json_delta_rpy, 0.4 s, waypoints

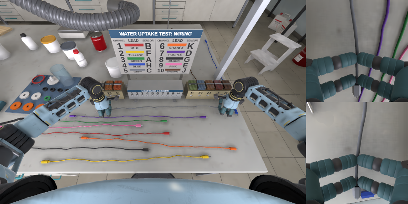R 481 -405 22, 1 -1 -100, 97 -24 1, 0, tips 19 -6 109, 19 7 109, -19 8 109, -19 -9 109. L 474 265 21, 0 0 -100, -98 -18 0, 0, tips 19 6 108, 19 -7 108, -19 -9 108, -19 8 108. Base. Head 0 56. Camera 125 -1 643, 55 0 -83, 0 -100 0

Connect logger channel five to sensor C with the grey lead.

{"right": {"position": {"x": -7.4, "y": 7.8, "z": 26.2}, "rotation": {"roll": 0.1, "pitch": 0.3, "yaw": 0.0}, "thumb": {"thumb_x": 0.0, "thumb_y": 4.0, "thumb_z": -2.9}, "index": {"index_x": 0.0, "index_y": -5.9, "index_z": -4.0}, "middle": {"middle_x": 0.0, "middle_y": -5.9, "middle_z": -4.0}, "ring": {"ring_x": 0.0, "ring_y": 5.9, "ring_z": -4.0}}, "left": {"position": {"x": -6.7, "y": -9.0, "z": 25.9}, "rotation": {"roll": 0.1, "pitch": 0.3, "yaw": 0.0}, "thumb": {"thumb_x": 0.0, "thumb_y": -4.0, "thumb_z": -2.7}, "index": {"index_x": 0.0, "index_y": 5.9, "index_z": -3.7}, "middle": {"middle_x": 0.0, "middle_y": 7.0, "middle_z": -3.8}, "ring": {"ring_x": 0.0, "ring_y": -7.0, "ring_z": -3.8}}, "head": {"pan": 0.1, "tilt": -0.1}}
